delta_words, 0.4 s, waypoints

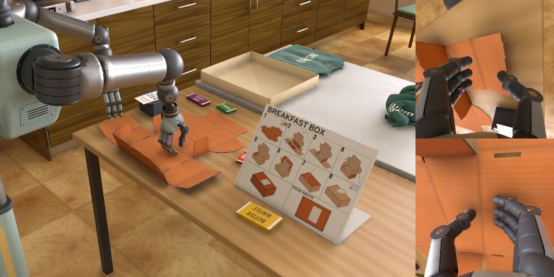R -120 988 1620, 9 99 8, -71 13 -69, 30, tips 0 -25 145, 23 23 147, 0 23 147, -23 23 146. L -384 930 1784, 14 94 -31, -34 34 88, 43, tips 0 31 145, 23 -30 147, 0 -30 147, -23 -30 147. Base. Camera 1011, 0 51 86, 100 0 0

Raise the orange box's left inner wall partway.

R left 3 down 13 near 3 tipaway 0 open 10t500500499i500508502m500510502r500511503 L left 4 down 25 away 28 tipnear 6 ccw 19 tipright 2 close 1t500500500i500500500m500500500r500500500 B500500500
